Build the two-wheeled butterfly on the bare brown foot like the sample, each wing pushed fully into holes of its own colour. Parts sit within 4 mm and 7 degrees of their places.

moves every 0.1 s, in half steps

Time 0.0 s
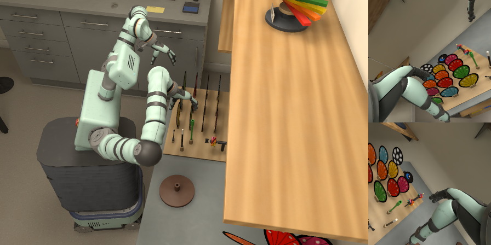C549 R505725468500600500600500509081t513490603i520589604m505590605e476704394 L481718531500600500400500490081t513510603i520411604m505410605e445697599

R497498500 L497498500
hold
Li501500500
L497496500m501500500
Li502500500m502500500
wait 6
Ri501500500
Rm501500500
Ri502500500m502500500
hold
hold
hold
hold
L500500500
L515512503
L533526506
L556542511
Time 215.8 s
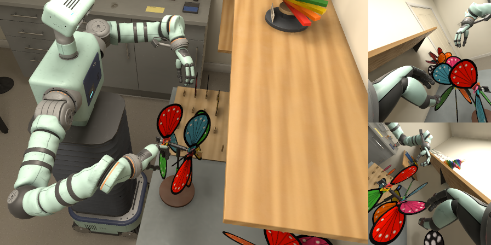C549 R489687375543588521554456572026t513520604i520559606m505558605e398696345 L506680458500592461441532574026t513480604i520442605m506442605e485690554

L525548588508486504500
L523550587509482505500
L523550587511480504500
L524550589510480502500
L525550588510480502500e467526558
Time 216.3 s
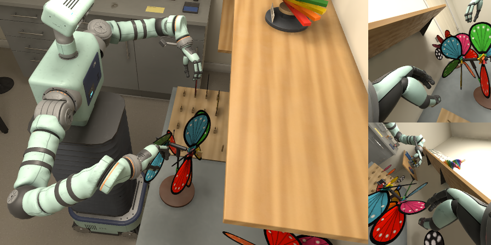C549 R489687374543588521554456572026t513520604i520559606m505558605e398696345 L513695483503595468428524565026t513480604i520442605m506442605e477696574

L525552588511480504500e465526552
L524552586509482505500
L523548587508482504500
L523552587510480502500
L524550586511480504500
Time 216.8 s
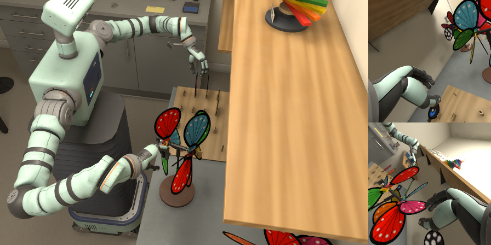C549 R489687374543588521554456572026t513520604i520559606m505558605e398696345 L520710507504597477417516553026t513480604i520442605m506442605e466702588

L524550586511480504500
L524550586510480502500
L524550586510480502500e466520525
L525550588511480504500e469518523
L524552586511480504500
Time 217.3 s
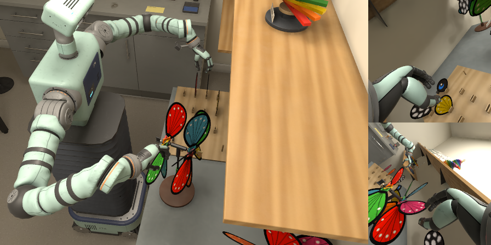C549 R489687375543588521554456572026t513520604i520559606m505558605e398696345 L528725531504599487408509537026t513480604i520442605m506442605e456706597

L524552586510480502500
L524550586510480502500
L524550586510480502500
L524552583510482502500
L522558578510484502500
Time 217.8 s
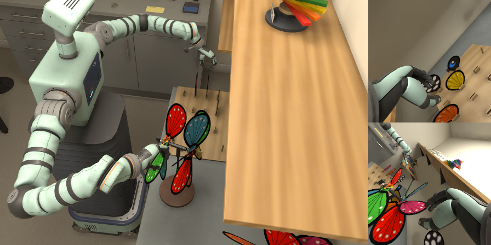C549 R489687375543588521554456572026t513520604i520559606m505558605e398696345 L535740555503600496402503520026t513480604i520442605m506442605e450708601

L519564567507486502500
L515570553504490502500
L510572538503494500500
L506560526
L503542516
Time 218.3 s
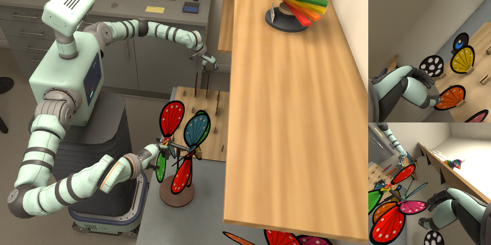C549 R489687375543588521554456572026t513520604i520559606m505558605e398696345 L540759569501600500401501512026t513480604i520442605m506442605e447716600

L501520507
L497504503
L497498500
hold
hold
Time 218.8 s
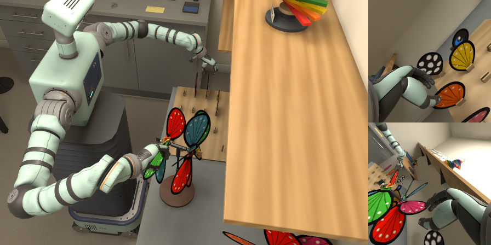C549 R489687375543588521554456572026t513520604i520559606m505558605e398696345 L540762569501600500401501512026t513480604i520442605m506442605e447717599

hold
hold
L500496500
hold
hold
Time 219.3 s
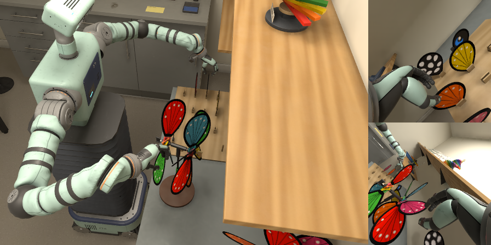C549 R489687375543588521554456572026t513520604i520559606m505558605e398696345 L540762569501600500401501512026t513480604i520442605m506442605e447717599

hold
hold
hold
hold
hold
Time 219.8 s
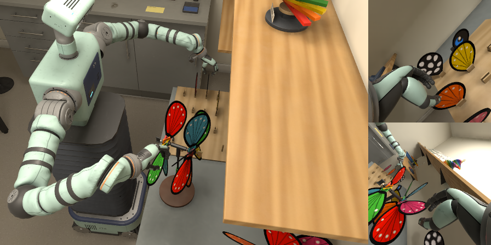C549 R489687375543588521554456572026t513520604i520559606m505558605e398696345 L540762569501600500401501512026t513480604i520442605m506442605e447717599

hold
hold
hold
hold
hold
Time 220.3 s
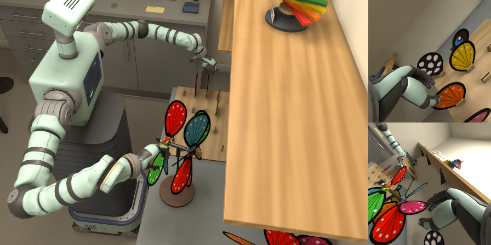C549 R489687375543588521554456572026t513520604i520559606m505558605e398696345 L540762569501600500401501512026t513480604i520442605m506442605e447717599

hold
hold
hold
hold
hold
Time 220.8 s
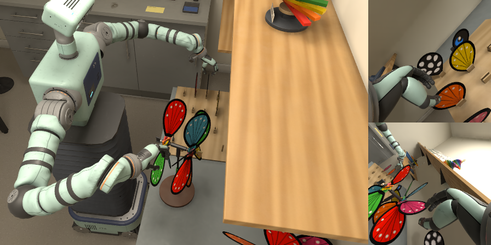C549 R489687375543588521554456572026t513520604i520559606m505558605e398696345 L540762569501600500401501512026t513480604i520442605m506442605e447717599

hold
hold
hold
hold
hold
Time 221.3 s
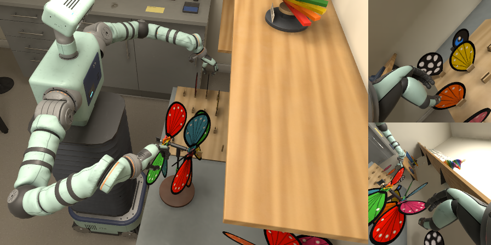C549 R489687375543588521554456572026t513520604i520559606m505558605e398696345 L540762569501600500401501512026t513480604i520442605m506442605e447717599

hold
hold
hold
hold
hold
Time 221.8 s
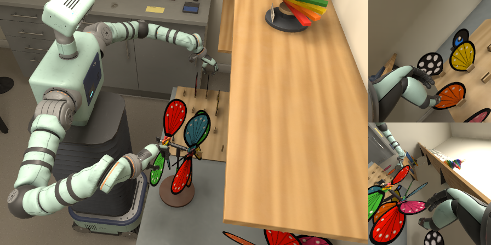C549 R489687375543588521554456572026t513520604i520559606m505558605e398696345 L540762569501600500401501512026t513480604i520442605m506442605e447717599

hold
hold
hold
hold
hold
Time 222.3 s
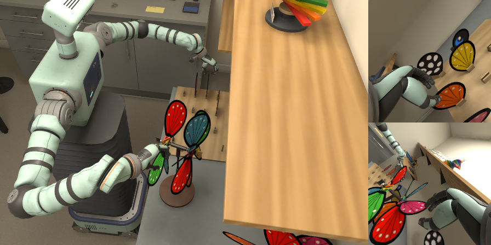C549 R489687375543588521554456572026t513520604i520559606m505558605e398696345 L540762569501600500401501512026t513480604i520442605m506442605e447717599

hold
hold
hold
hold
L497520500m500502500
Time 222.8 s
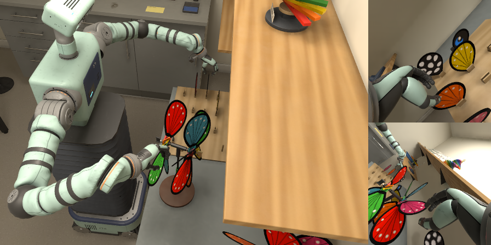C549 R489687375543588521554456572026t513520604i520559606m505558605e398696345 L540762569501600500401501512026t513480604i520442605m506442605e447717599

L497544500t499496500i500504500m500505500
L498562501m500505500
L498570501t500496500i500504500m500505500
L497562500t500497500i500504500m500506500
L497544500t500497500i500504500m500506499
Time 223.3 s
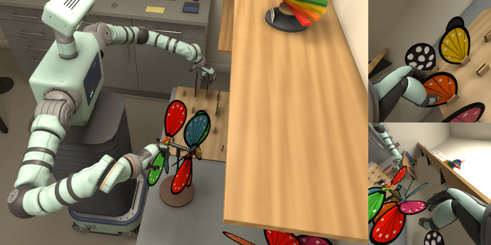C549 R489687375543588521554456572026t513520604i520559606m505558605e398696345 L540779569501600500401501512016t513476604i520447605m506448606e447725595

L498520501t500497500i500504500m500506499
L498504501t500496500i500504500m500505500
Lt500496500i500504500m500504500
Lt500496500i500504500m500505500
Lt500496500i500505500
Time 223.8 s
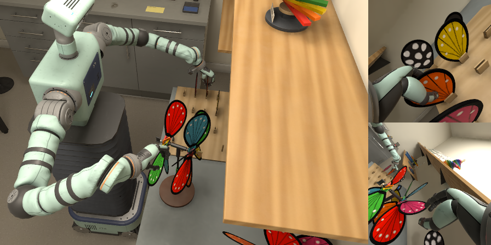C549 R489687375543588521554456572026t513520604i520559606m505558605e398696345 L540782569501600500401501512004t513471604i520453605m506456605e447727594

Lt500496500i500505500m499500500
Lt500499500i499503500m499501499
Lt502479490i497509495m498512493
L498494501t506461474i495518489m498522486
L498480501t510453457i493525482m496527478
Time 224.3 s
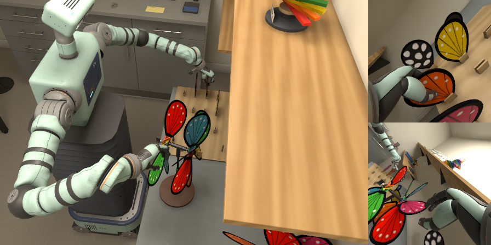C549 R489687375543588521554456572026t513520604i520559606m505558605e398696345 L540781569501600500401501512000t513467604i519457604m506457605e447726594

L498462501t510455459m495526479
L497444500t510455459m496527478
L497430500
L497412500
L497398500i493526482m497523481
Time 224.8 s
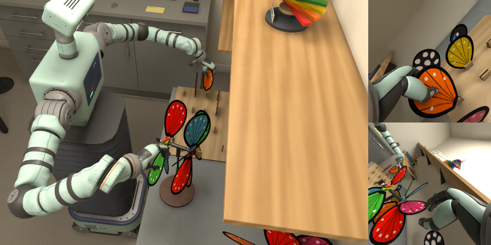C549 R489687375543588521554456572026t513520604i520559606m505558605e398696345 L540765569502600500401502512000t522464602i519455605m504465601e447719598

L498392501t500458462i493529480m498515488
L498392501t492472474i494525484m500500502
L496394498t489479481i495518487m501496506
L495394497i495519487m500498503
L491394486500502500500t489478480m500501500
